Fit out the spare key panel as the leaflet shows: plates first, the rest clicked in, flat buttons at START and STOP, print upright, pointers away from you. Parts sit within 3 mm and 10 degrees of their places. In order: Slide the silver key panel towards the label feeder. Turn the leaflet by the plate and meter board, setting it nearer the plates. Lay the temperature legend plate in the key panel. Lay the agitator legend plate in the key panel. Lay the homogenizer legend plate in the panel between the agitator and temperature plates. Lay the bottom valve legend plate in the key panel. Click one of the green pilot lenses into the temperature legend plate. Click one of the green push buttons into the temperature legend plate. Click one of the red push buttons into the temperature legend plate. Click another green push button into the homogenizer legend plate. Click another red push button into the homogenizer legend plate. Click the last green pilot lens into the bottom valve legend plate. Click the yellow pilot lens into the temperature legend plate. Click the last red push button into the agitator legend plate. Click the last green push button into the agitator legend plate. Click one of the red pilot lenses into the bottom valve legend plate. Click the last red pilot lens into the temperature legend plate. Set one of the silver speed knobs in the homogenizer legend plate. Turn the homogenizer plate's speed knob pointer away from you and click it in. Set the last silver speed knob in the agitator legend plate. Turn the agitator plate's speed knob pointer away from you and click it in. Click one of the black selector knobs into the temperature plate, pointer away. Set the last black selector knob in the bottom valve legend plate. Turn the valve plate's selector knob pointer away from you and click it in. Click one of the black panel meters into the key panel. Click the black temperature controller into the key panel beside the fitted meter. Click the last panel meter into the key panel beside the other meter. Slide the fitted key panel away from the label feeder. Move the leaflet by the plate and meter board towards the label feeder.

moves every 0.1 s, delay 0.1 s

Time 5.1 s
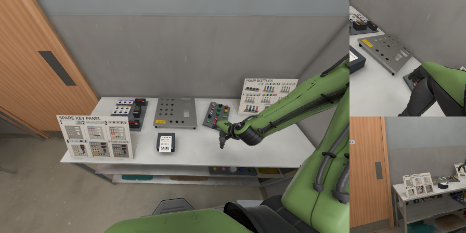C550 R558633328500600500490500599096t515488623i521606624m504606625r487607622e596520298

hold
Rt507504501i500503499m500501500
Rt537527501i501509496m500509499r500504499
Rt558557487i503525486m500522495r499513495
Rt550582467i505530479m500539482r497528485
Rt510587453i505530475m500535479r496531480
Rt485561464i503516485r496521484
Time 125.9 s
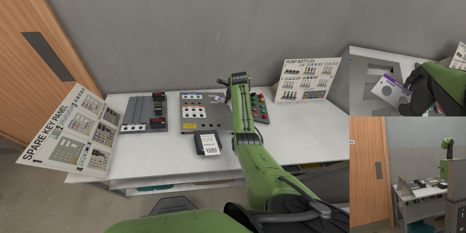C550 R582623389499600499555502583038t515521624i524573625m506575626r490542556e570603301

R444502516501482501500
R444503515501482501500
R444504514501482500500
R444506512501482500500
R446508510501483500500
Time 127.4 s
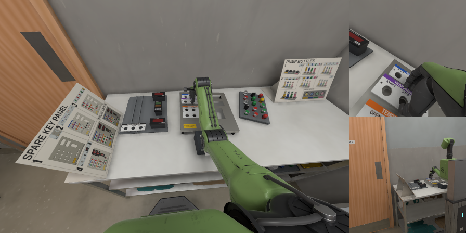C550 R531633401498600500501500600038t515521624i524573625m506575626r490542556e540604306

R504502502
R505502502
R504502502500500500500
R502504501
R500505500500500500500
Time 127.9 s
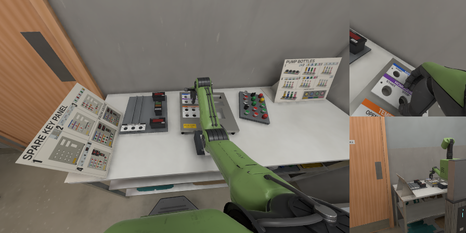C550 R533634401499600500502500600038t515521624i524573625m506575626r490542556e541604306

R500506499
R500505499
R500504500
hold
hold
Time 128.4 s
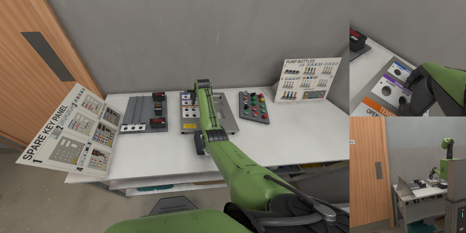C550 R533636401499600500502500600038t515521624i524572625m506575625r490542556e541604306

Rt500506499m500496499r500501500
Rt500502499i500501499m500499499r500500503
Rt500497500i500504500m500502500r500498506
Rt500494500i500506500m500504500r500497507
Rt500493500m500504500r500498507
Rt500493500i500503500m500503500r500500505
hold
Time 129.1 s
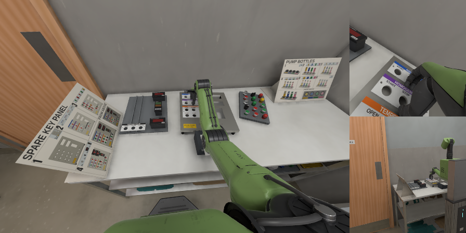C550 R533636401499600500502500600048t515516624i524578625m506579625r490539564e541604306

Rt500499500
Rt500501500
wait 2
R500498500
R500496500
R500492500
R500487500
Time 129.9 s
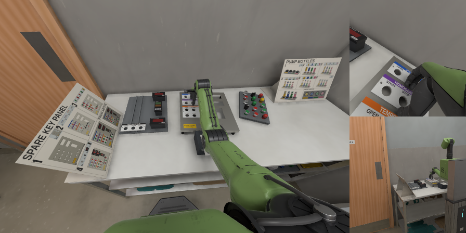C550 R533636401499600500502500600050t515514624i524579625m506579625r490540566e541604306

R500482500
R504481499500501500500t500497500i500504500m500503500
R518482498499504499500
R532486496499507498500i500503500
R543492492499510498500
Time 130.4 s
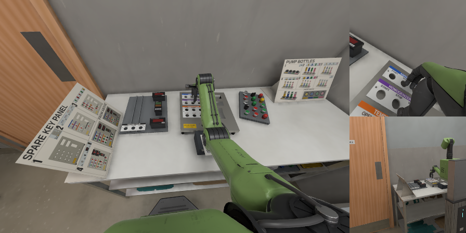C550 R538627401500600500506500600055t515512624i524582625m506582625r490540566e545602308

R546500484498512498500
R542504475499515500500
R537505470500516501500
R541501473501515499500
R548497479501514497500
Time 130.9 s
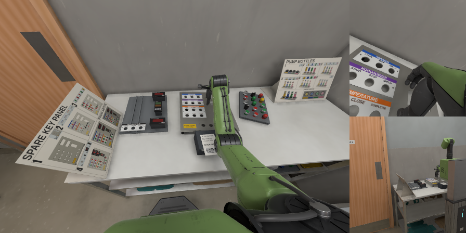C550 R559627390500600499530501595056t515512624i524582625m506582625r490540566e559610299

R551495482501514496500
R550494483501514496500
R550494481501513495500
R549494479502513495500
R548496476502514495500
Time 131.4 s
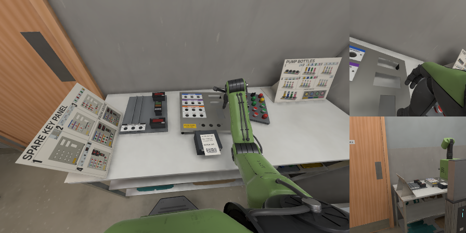C550 R583624381507600500550496586056t515512624i524582625m506582625r490540566e572610294

R546501473502515496500
R539510469502516497500
R527520467502515499500
R507532470501512502500
R490539475500509505500
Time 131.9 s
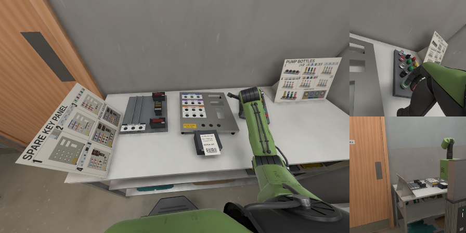C550 R604628367513599502571489569056t515512624i524582625m506582625r490540566e587611280

R480538481499506507500
R477533485499503507500
R479539486498502506500t503490502
R486541489497501505500t507476506
R502505506499500500500t509469510i500496500m500497500
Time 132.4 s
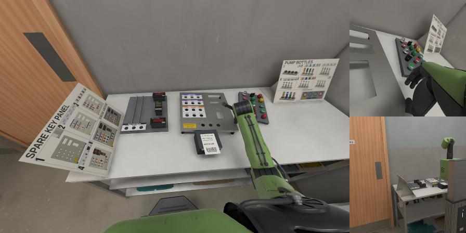C549 R595639360503600503578496562029t508539615i524582625m506582625r490540566e586618275

R507503509499500499500t508458513
Rt511456508i500497500
Rt513467502
Rt516468501
Rt514473498
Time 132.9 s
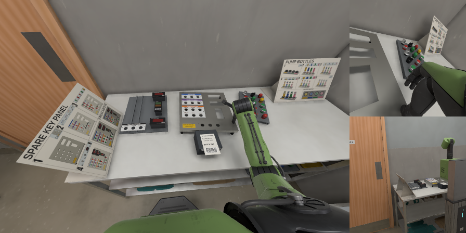C549 R594636361502600503578496562049t514515625i524579625m506579625r490540566e584617277

hold
hold
Rt513482498
Rt513484499
Rt513485499
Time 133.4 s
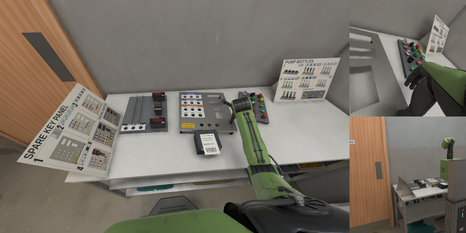C549 R593637362501600502578498563055t513510624i524579625m506579625r490540566e583617277

R508515494t514487499
Rt514490500
Rt514492500
Rt514494500
Rt514495500
Rt513497500
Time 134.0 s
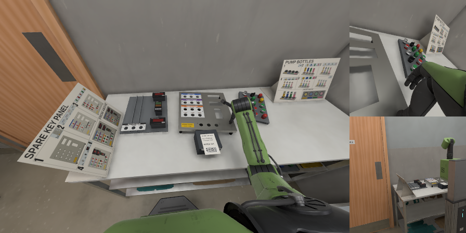C549 R592637361501600502578498563055t515509623i524579625m506579625r490540566e583617277

Rt513498501
Rt513500501
R511514495t513501501
R511514495t512502501
Rt512503501
Rt511504501
R512509495t511505501e508496486
R512502496t510506501e508489486
R512491496t509507501e509482488
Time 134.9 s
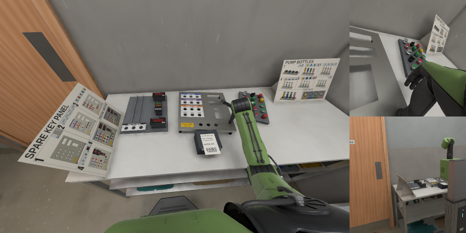C549 R592638361500600502578499562054t518511624i524579625m506579625r490540566e583618277

R510479497t506507501e508478492
R506473497t495502500e506476496
R503474497t490499499e503477498
R502477498t490498499e502478499
R501479500e501478499
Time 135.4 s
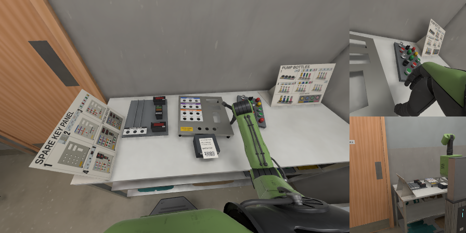C550 R595639359503600502579497562048t521517625i524579625m506579625r490540566e585617273

R500480501e500478500
R500479500e500478500
R500481500e500479499
R500489500e499484498
hold
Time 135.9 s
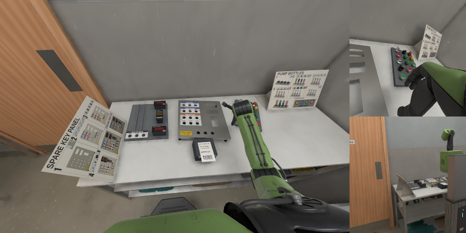C550 R595639359503600502578496562049t515515624i524579625m506579625r490540566e585618273

hold
hold
hold
hold
R502504492500504501500t500496500i500503500m500503500
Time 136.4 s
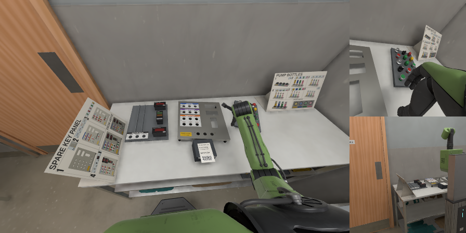C550 R595641359502600502578497562049t515515624i524579625m506579625r490540566e585618272

R505510484499508501500
R508515476499512502500i500503500
R509517473499513502500
R509517474499512501500
R507514479499510501500
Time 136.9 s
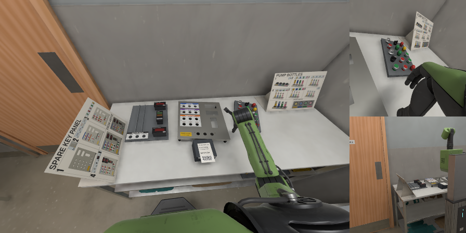C550 R598648347500600501589499546056t515512624i524582625m506582625r490540566e588619264

R504509488499506500500
R501503496499502500500
hold
hold
B500500501
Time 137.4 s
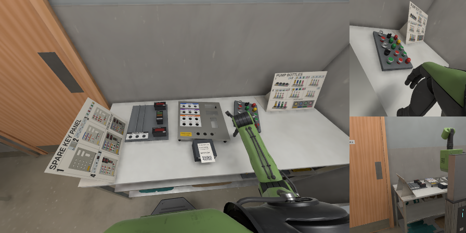C550 R599650344500600500591500541056t515512624i524582625m506582625r490540566e589619262

B500500507
B499500516
R499500501 B498500527
B498500535
B498500543
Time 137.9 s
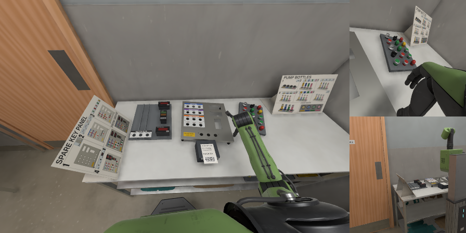C550 R599650344500600500591500541056t515512624i524582625m506582625r490540566e589619261

R499500501500500500500 B498500550
R499500501 B497500558
B497500564
B497500570
R499499500 B497500574
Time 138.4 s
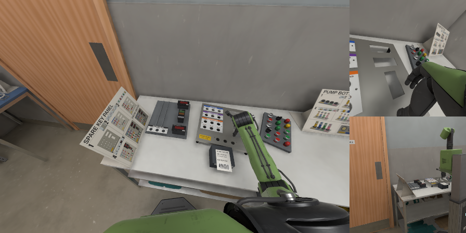C550 R599650345499600500591501541056t515512624i524582625m506582625r490540566e590619260

B496500578
B496500581
B496500583
R499500500 B496500585
B496500585
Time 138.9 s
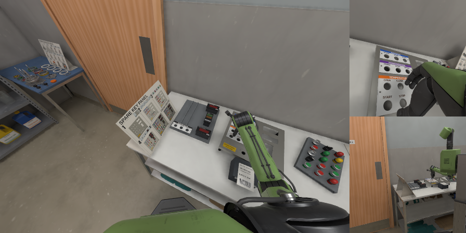C550 R599650345499600500591501541056t515512624i524582625m506582625r490540566e590619260

B496500584
B496500582
B496500580
B496500577
B496500572
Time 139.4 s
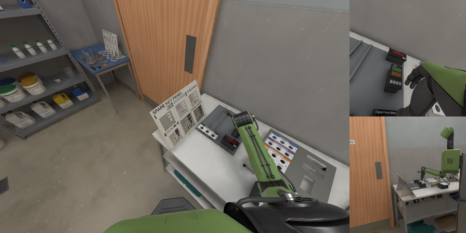C550 R599650345499600500591501541056t515512624i524582625m506582625r490540566e590619260

B497500566
R500500499 B497500559
B497500552
B498500545
B498500538
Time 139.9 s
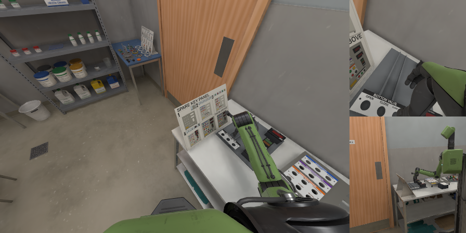C550 R599650344499600500591501541056t515512624i524582625m506582625r490540566e589619261

R500500500 B499500529
B499500520
B500500511
R501500499
hold
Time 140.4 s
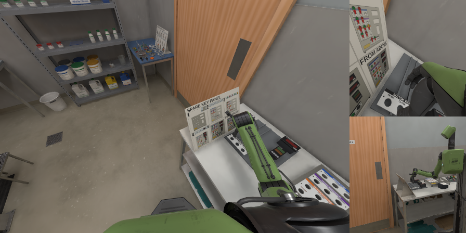C550 R599650344500600500591500541056t515512624i524582625m506582625r490540566e589619262

R500500500
hold
hold
R504508496500500499500
R508517492
R511523489500500499500
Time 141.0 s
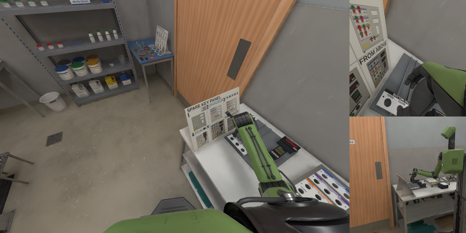C550 R601653343500600500591500541056t515512624i524582625m506582625r490540566e590619259

R512523489500500499500
R509521492500499499500
R505518496500498500500
R502511498
hold
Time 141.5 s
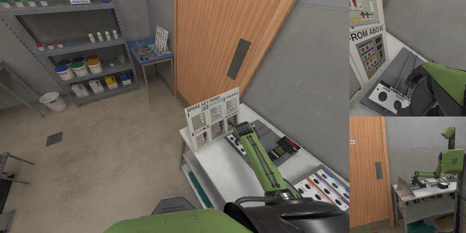C550 R605663339501600500590499543056t515512624i524582625m506582625r490540566e591620254

hold
hold
R500507499500499500500
R501515499500498501500
R501518499500498501500
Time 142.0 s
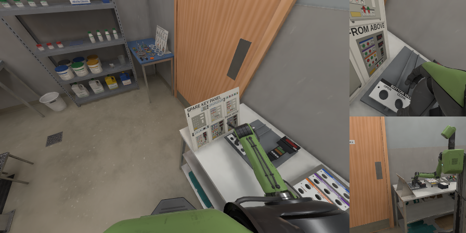C550 R605666339501600500590499544056t515511624i524582625m506582625r490540566e591620254

R501515500500498501500t500505500i500496500m500496500
R500510500t500506500i500495500m500495500
R500506500i500495500m500495500
R499502500500500500500t500504500i500495500m500495500
Rt500499500i500500501m500500501
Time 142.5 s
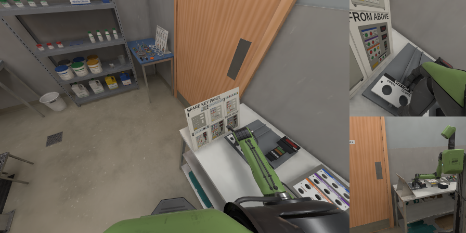C550 R606672339499600500589501546046t515516624i524578625m506577625r490540566e590621253

Rt500504500i500499500m500499500r500500499
R500500500t500507499i500498499m500498499r500500497
hold
R500499500t500507499i500496500m500496499r500500497
Rt501506499i500496500m500496499r500500497
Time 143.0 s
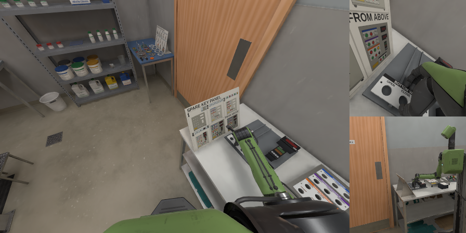C550 R605671339499600500589501546040t515521624i524575625m506576625r490540563e590621253

Rm500496500
Rr500500497
Rr500501497
hold
R500498500500501500500r500501497
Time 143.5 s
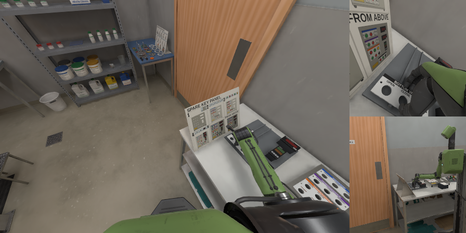C550 R605671339499600500589501546038t515521624i524573625m506575625r490541559e590621253

R500495500r500501498
R499489501500502499500
R499483502500503499500
R499472507500504499500r500501499
R498462514501503498500
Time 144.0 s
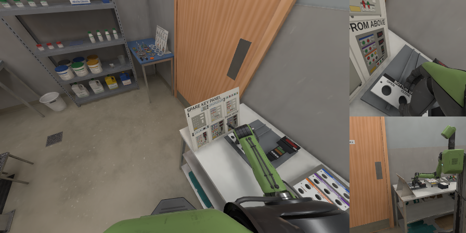C550 R605666339500600500591500542038t515521624i524573625m506575625r490542557e590620254

R498455522500500498500
R498453527500498498500
R498451529499497499500
R499450529499496499500
R500449528499496500500
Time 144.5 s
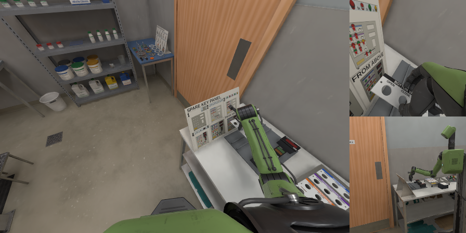C550 R605639354503600500590497544038t515521624i524573625m506575625r490543556e590614272

R501449526499496500500
R501448525499496501500
R501449524500496501500
R501452523501495501500
R502456520501495501500
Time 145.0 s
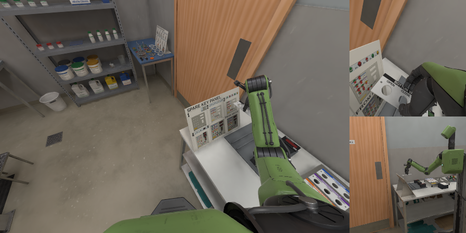C550 R605614366502600499586499550038t515521624i524573625m506575625r490543556e587605288

R502462517501496501500
R502470514501496501500
R501483508
hold
hold
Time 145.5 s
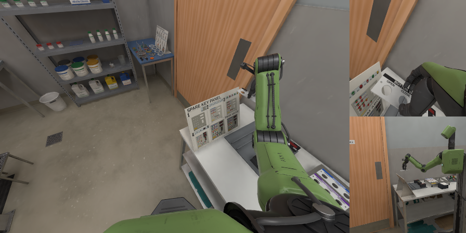C550 R606599373500600500583500556038t515521624i524573625m506575625r490543556e585594299

hold
hold
B500500505
B500500517
B500500535
R498499501 B500500551
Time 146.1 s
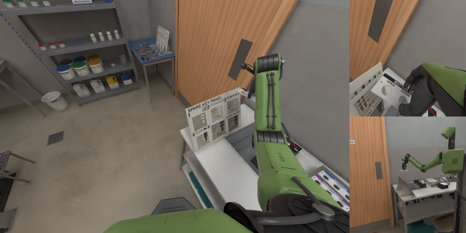C550 R606599373500600500583500556038t515521624i524573625m506575625r490543556e585595299

R497499502 B500500562
B500500566
R499500500500500500500 B500500565
B500500557
B500500545
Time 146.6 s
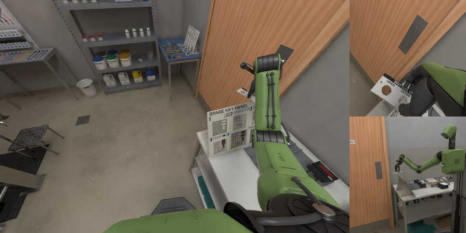C550 R606599373500600500583500556038t515521624i524573625m506575625r490543556e585595299

B500500528
R501499499 B498500511
R502499498 B492500500
R502499498 B480500498
B467500499
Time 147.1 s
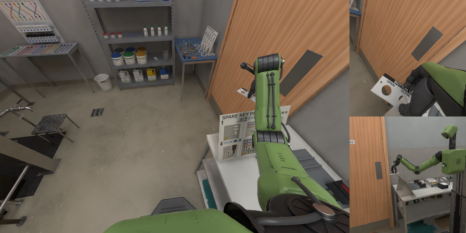C550 R606599372500600500583500556038t515521624i524573625m506575625r490543556e586594298

B455500500
B446500500
B439500500
B435500501
B434500501
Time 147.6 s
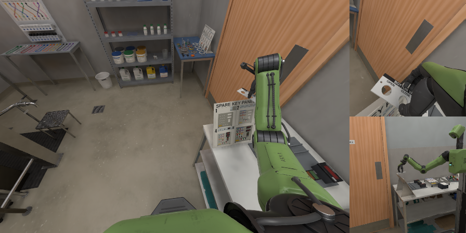C550 R606599373500600500583500556038t515521624i524573625m506575625r490543556e586594295

B436500501
R499500500 B440500500
B447500500
B456500500
R500501502499500500500 B467500500
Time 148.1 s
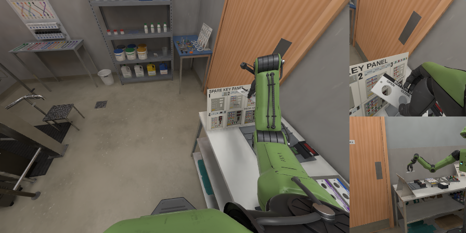C549 R606599373500600501583500556038t515521624i524573625m506575625r490543556e585595298

B480500500
B492500499
B499500493
B501500481
B501500467
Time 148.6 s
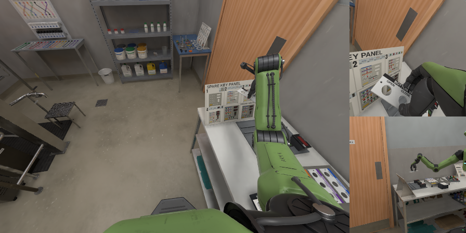C550 R606599373500600500583500556038t515521624i524573625m506575625r490543556e586594298

R502499497 B500500455
B500500445
R501499499 B500500436
B500500430
B500500425
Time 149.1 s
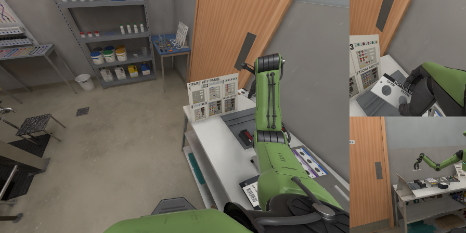C550 R606599373500600500583500556038t515521624i524573625m506575625r490543556e585594299

R501500499 B500500422
B500500420
B500500422
B500500426
B500500431
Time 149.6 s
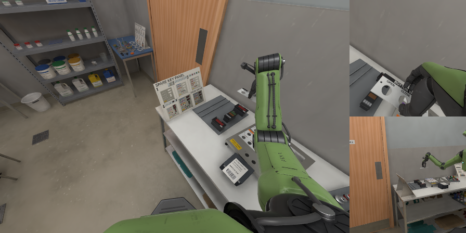C550 R606599373500600499583500556038t515521624i524573625m506575625r490543556e585594299

B500500439
R499499500 B500500448
B500500459
R498500500 B500500471
B500500484
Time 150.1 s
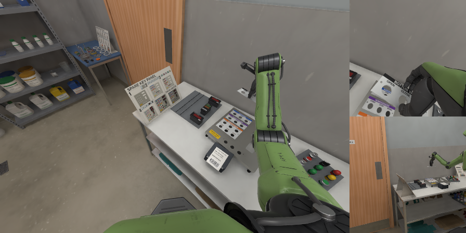C550 R606599373500600500583500556038t515521624i524573625m506575625r490543556e586594299

R498500501
hold
R499500500
hold
hold
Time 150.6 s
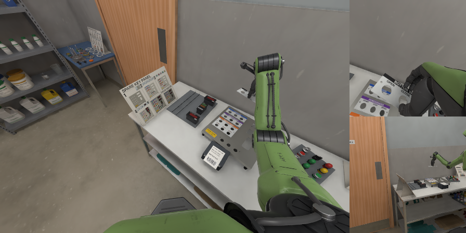C550 R606599373500600500583500556038t515521624i524573625m506575625r490543556e585594299

hold
hold
R496509495499500499500
R492520489499500498500
R487531482499499498500
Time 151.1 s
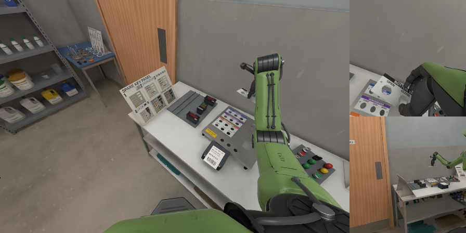C550 R605602371501600499583500556038t515521624i524573625m506575625r490543556e585598296

R484536477499499498500
R482540473500499498500
R483541471500499498500
R484542470501498499500
R485542470501498499500
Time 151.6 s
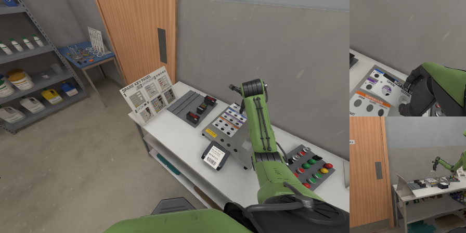C550 R598620360505600499582497557038t515521624i524573625m506575625r490543556e586610283

R485543470500497500500
R485542470500497501500
R486540470500497502500
R487538471500496502500
R488535474499495502500
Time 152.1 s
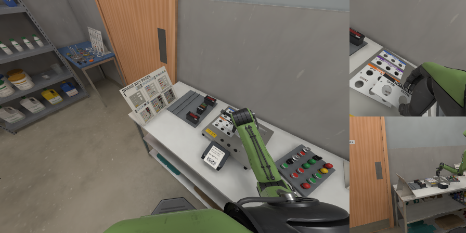C550 R591642344505600500579496561038t515521624i524573625m506575625r490543556e588620261

R490531479499495502500
R493526486499496502500
R496521492499497502500
R498512497500498501500
hold
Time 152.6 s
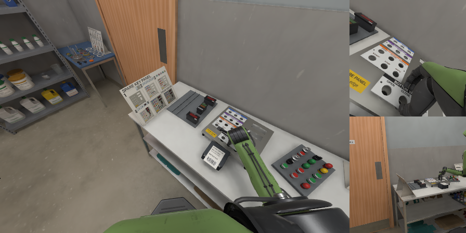C550 R586657334501600499574499567038t515521624i524573625m506575625r490543556e588623247

hold
hold
R500501500
R500503499
R501504499
R501504500
